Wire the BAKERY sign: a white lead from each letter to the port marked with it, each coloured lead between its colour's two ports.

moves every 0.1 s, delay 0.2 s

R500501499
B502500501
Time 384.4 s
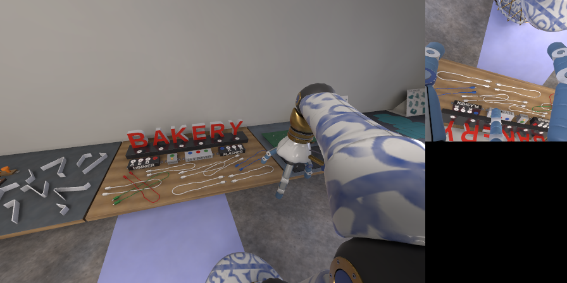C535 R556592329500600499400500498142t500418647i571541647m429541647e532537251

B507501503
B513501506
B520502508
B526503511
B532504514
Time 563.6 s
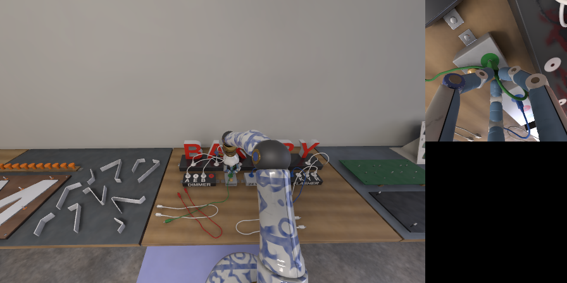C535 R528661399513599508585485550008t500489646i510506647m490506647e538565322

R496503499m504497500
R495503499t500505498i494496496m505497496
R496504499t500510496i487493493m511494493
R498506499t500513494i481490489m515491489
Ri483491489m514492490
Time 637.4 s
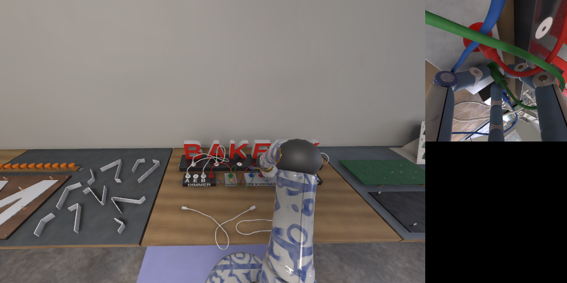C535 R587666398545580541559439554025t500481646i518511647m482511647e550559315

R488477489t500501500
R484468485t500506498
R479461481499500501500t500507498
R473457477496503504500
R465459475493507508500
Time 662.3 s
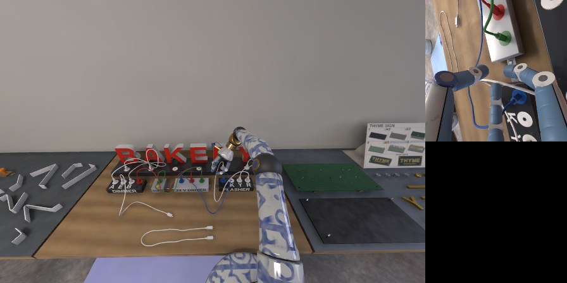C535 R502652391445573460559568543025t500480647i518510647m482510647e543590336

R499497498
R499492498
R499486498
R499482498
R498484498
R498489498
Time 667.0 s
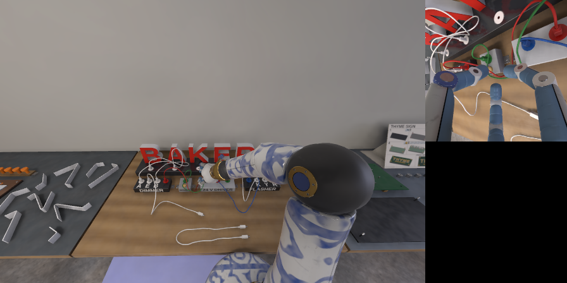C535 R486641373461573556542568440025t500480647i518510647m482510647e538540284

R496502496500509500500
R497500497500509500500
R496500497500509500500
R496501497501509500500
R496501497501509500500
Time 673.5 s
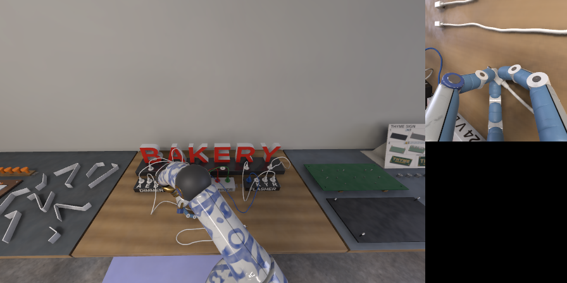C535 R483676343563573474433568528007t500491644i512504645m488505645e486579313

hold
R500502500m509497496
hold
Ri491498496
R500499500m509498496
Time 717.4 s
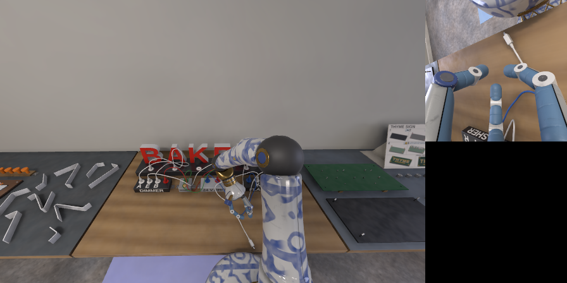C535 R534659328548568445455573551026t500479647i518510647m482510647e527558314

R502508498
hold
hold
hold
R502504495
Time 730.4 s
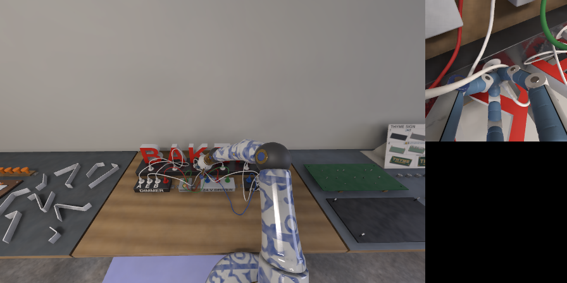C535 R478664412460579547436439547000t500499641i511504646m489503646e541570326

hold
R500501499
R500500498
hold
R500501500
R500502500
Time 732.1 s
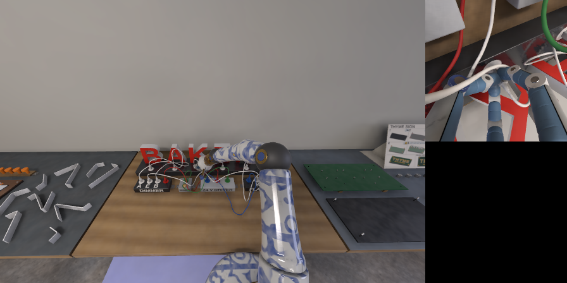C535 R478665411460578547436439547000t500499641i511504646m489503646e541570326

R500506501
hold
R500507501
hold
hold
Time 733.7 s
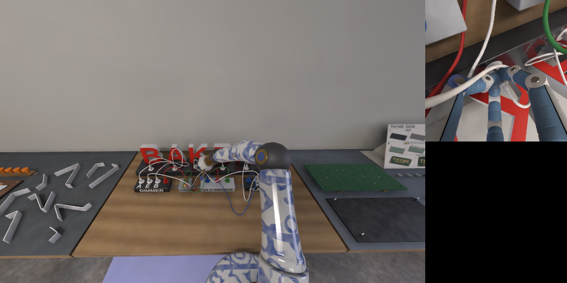C535 R479665411460578547436439547000t500499641i510504645m489503646e541570326

R500501499
R500501499
R500502499
R500503499
R500504499
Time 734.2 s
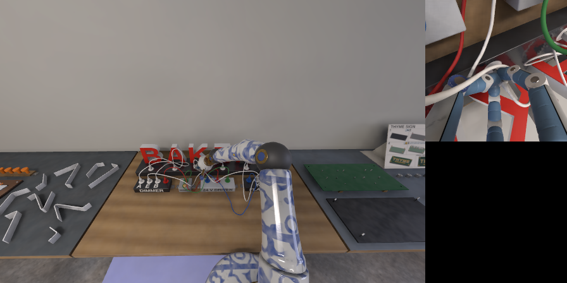C535 R479665411460579547436439547000t500499641i511504645m489503646e541569326

R500505500
R500506500
R500506500
hold
hold
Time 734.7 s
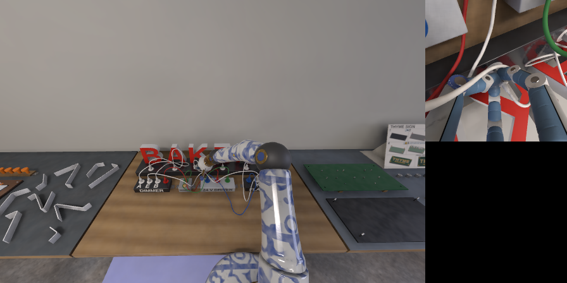C535 R479665411460578547436439547000t500499641i510504645m489503646e541570326

R500506500
R500507500
R500508500
R499509500
R499509500
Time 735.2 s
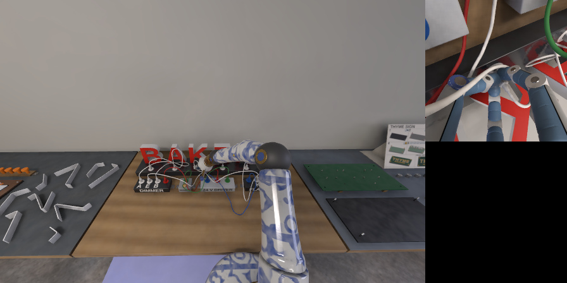C535 R479666411460578548436439547000t500499641i510504645m489503646e541570326

R500509501
R500509501
hold
hold
R499509501
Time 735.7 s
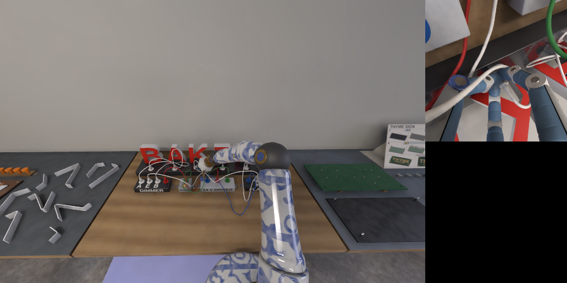C535 R479666411460578548436439547000t500500640i510505645m489503646e541570326

R499510501
hold
R499510502
R499510502
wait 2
R499506501t500505497i477488485m524489484
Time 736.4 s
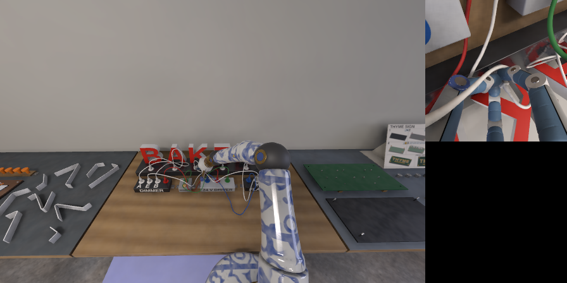C535 R479666411460578548437438547000t500500640i510505645m489503646e541570327

R500502500500500500500t500496501i488494492m513496492
R500501500t500486505i501502499m500503499
R500499500499500499500t500483506i506505501m496506501
R498494502494501496500t500483505i506506501m496507501
R497490503489501492500t500492502i505505501m496507501
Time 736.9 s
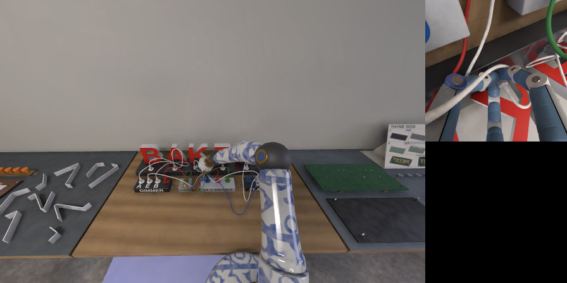C535 R479666410460578548436439547007t500492643i512505645m487504645e541569326

R496490504487501491500i502502501m498503501
R496492504487501491500t500501500m499500500
R496494504486501490500i499499500m500499500
R496495504486501490500
R496496504486501490500
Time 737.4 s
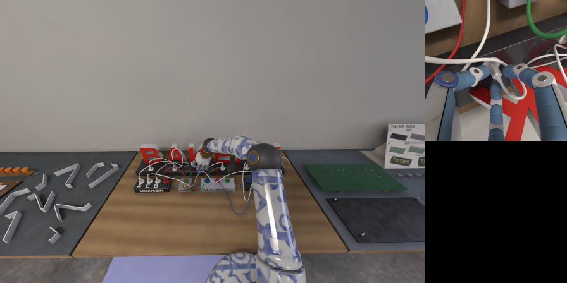C535 R478661412474592529429461559022t500481646i517510647m483510647e534574329

R497497503488501491500
R498499501492501494500
hold
hold
hold
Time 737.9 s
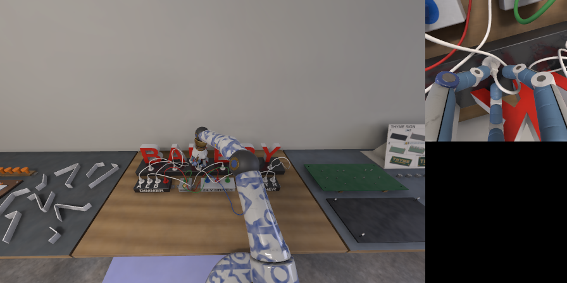C535 R477660412486598512427481565021t500482646i516509646m483510647e524584334

R500502499499500498500t500502500i498499500m502499500
R500502498498500497500t500504500i496498500m504497500
Rt500504500m504497500
Rt500504500i496498500m505497500
Rt500504500i496498500m505498500
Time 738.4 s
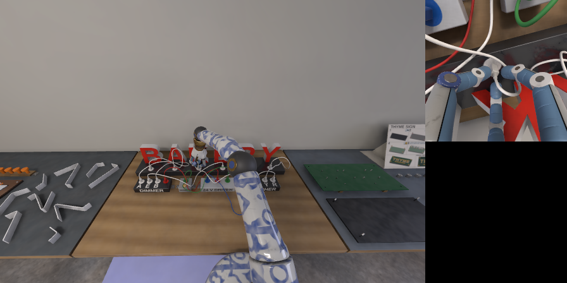C535 R477660412488599511426484566017t500484646i514508647m485508647e523585334

Rt500504500i496498500m505498500
R501502501t500504500i496497500m505497500
R501502502t500504500i496497500m505497500
R501503502t500499500i496497500m505497500
R500505501t500504498i495497497m505496497
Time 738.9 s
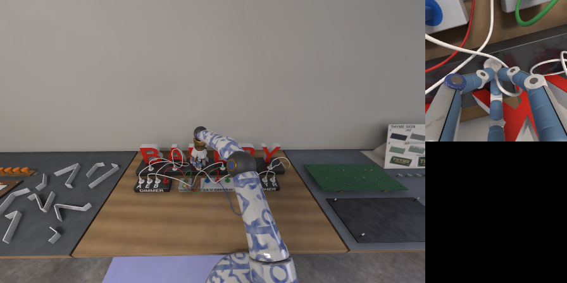C535 R477660412488599511426484566005t500490647i509505647m492505647e522585335

R500507501t500510495i488493492m512492492
R500509500t500515492i482490487m518489487
R500511500t500515492i481489487m519489487
R501513499
R501515499
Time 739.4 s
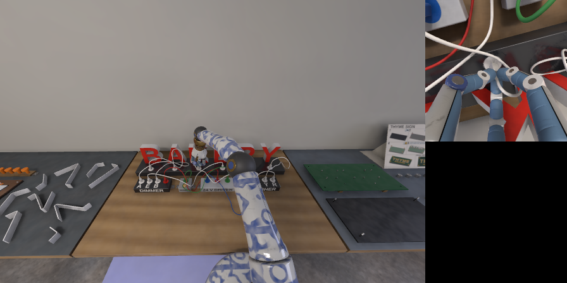C535 R477660413488599512426483566000t500492645i508504647m493504647e522586335

R501514499
hold
R500513499
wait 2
R500507500499500499500t500509495i484491489m515490489
R500502500500500500500t500497498i496498495m502498495
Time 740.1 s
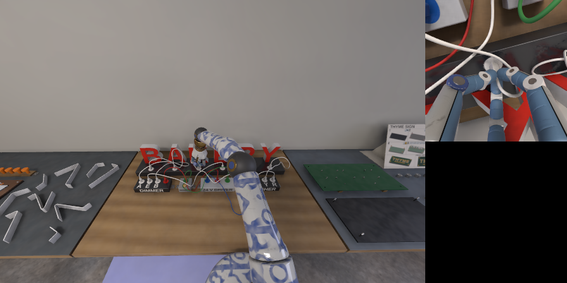C535 R477661413488599512426483566000t500493645i508505647m493505647e523586336

R500500500t500484501i511506499m488506499
Rt500480501i516509500m483509500
R500499500t500481502i518510501m481510502
Rt500491501i510506501m489506501
hold
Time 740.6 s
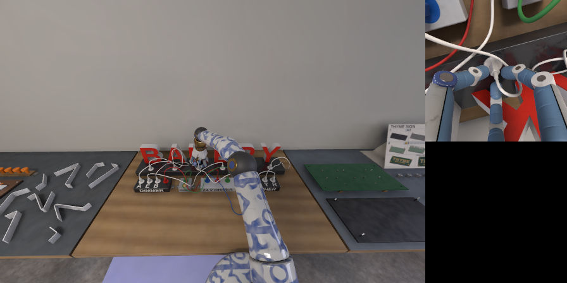C535 R477661413488599512426483566033t500474646i521512646m480512646e523586335

R500500500
R500498500t500501500
R501496499
R501493499
R502488498
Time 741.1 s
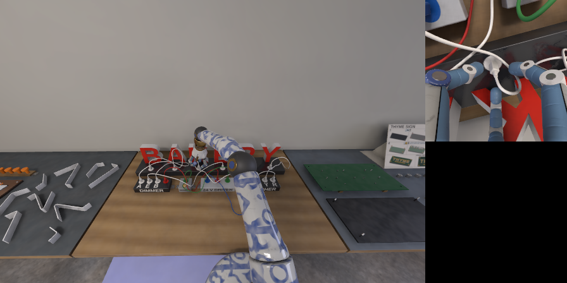C535 R477660413488599512426483566041t500472647i525514646m475514646e523585335

R502481497
R503473495
R504463491e508483492
R504457484e512476487
R503457469
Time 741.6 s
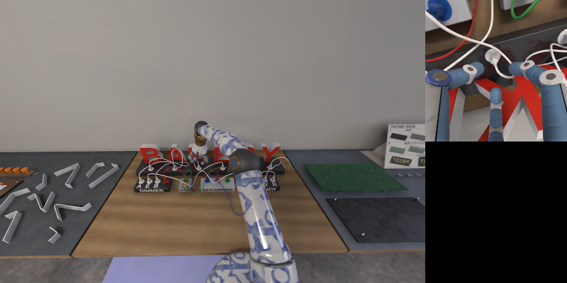C535 R478649411488598512426483566041t500472647i525514646m475514646e524581333

R500461454
R498466444
R497471441
R497475444
R498477449
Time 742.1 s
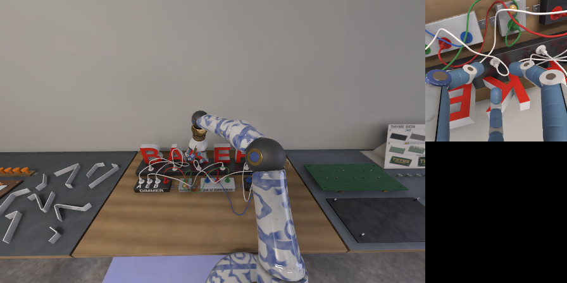C535 R478628391488598513427482565041t500472647i525514646m475514646e532561318

R498484462
R499491477
R499497490
hold
hold
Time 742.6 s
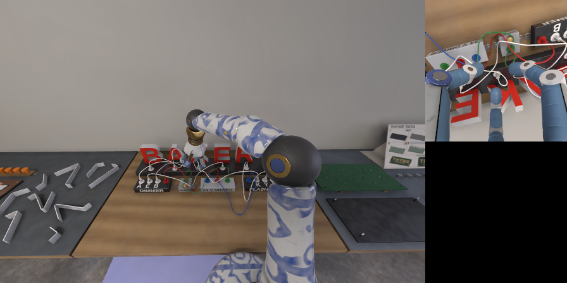C535 R477619371488598513427482566041t500472647i525514646m475514646e534547299

R500501500
hold
hold
hold
hold
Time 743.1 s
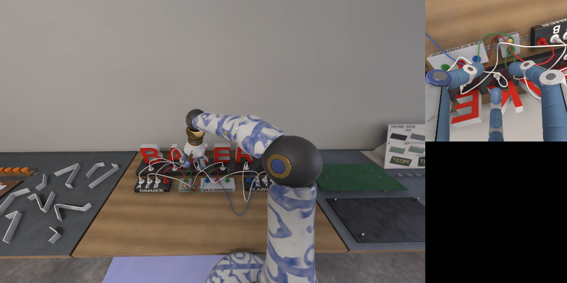C535 R477619370488599512426483566041t500472647i525514646m475514646e534547299

hold
hold
hold
hold
hold
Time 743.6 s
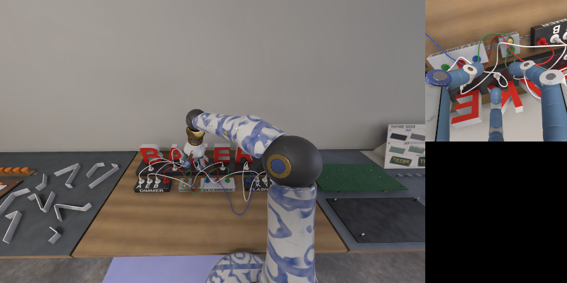C535 R477619370488599512426483566041t500472647i525514646m475514646e534547299

done
